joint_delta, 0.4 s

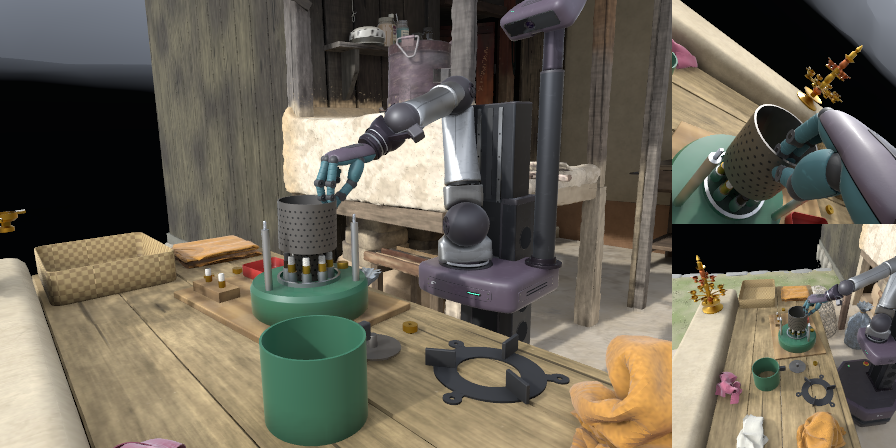R joints -53 -16 -41 114 -58 34 59, 512 -7 219, 35 -8 -93, 91 -21 36, 0, tips 14 41 123, 24 52 126, 6 53 125, -10 42 56, -22 42 51. Torso joints 440. Base. Camera 1095 676 347, -64 -74 -19, -75 66 -4

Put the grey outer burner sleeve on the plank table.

R503500505500494499505500t509546467i493473485m498475483r500500501l500500500 B500500500
